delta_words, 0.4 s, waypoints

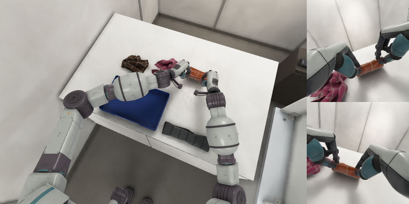R 271 958 514, -16 88 45, 42 -35 84, 0, tips 21 48 153, 25 70 155, 9 56 78. L 177 961 559, 45 88 14, -42 35 -84, 0, tips 22 -47 153, 25 -66 156, 9 -56 79. Base. Camera 1847, -4 93 36, 100 4 0

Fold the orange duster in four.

R left 11 down 26 near 23 tipnear 3 tipleft 1t501509498i501492498m500499501 L left 12 down 27 near 24 tipnear 1 open 1t503479492i505524490m500500500 B500500500
